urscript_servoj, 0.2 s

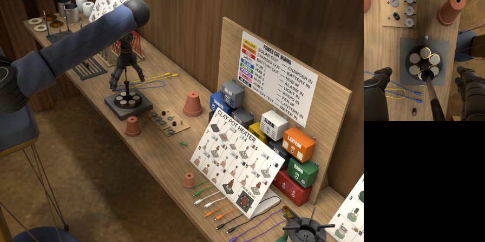R joints 105 -2 -122 87 -62 20 -1, 741 150 155, -6 -6 -100, -100 2 6, 152, tips 0 -90 177, 15 88 178, -15 88 178. Torso joints 874. Base. Camera -129 -1568 1439, 45 63 -63, 82 -57 1
servoj([1.8313, -0.0289, -2.1296, 1.5149, -1.0833, 0.3447, -0.0250])
rq_move(0)
set_thumb([0.000, -0.090, 0.177])
set_index([0.015, 0.088, 0.178])
set_middle([-0.015, 0.088, 0.178])
set_torso([0.874])
set_base([0.000, 0.000, 0.0000])

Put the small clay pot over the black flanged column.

servoj([1.8439, -0.0230, -2.1213, 1.5235, -1.0913, 0.3524, -0.0244])
rq_move(32)
set_thumb([0.000, -0.077, 0.177])
set_index([0.015, 0.077, 0.178])
set_middle([-0.015, 0.076, 0.178])
